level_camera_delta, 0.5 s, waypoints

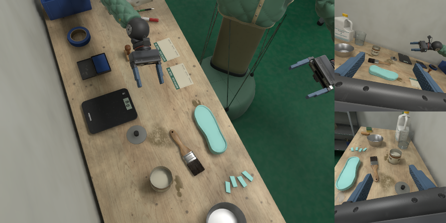R -47 936 576, 24 39 -89, -87 -33 -38, 83. L 493 869 545, -93 7 -37, -37 -12 92, 110. Camera 1179, 2 90 44, 100 -2 0

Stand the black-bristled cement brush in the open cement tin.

R551561441519488496484 L500500500500500500500
